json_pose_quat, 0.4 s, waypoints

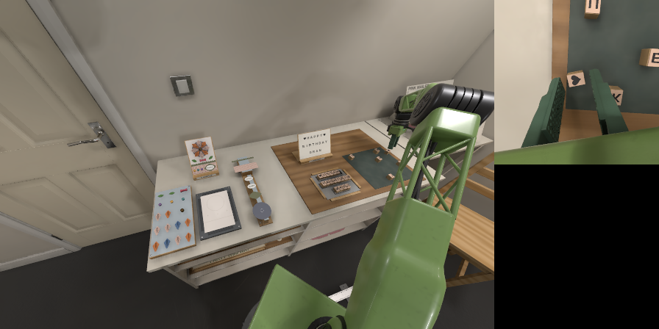R 1067 -98 58, -19 -24 -95, -91 41 8, 33. Base. Camera 8 237 687, 59 36 -73, 52 -85 0
{"arm": {"position": [1.067, -0.098, 0.058], "rotation": [0.145, 0.542, -0.826, 0.049], "gripper": 0.033}, "base": [0.000, 0.000, 0.000]}

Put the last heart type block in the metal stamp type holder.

{"arm": {"position": [1.069, -0.098, 0.040], "rotation": [0.001, 0.521, -0.853, 0.002]}}
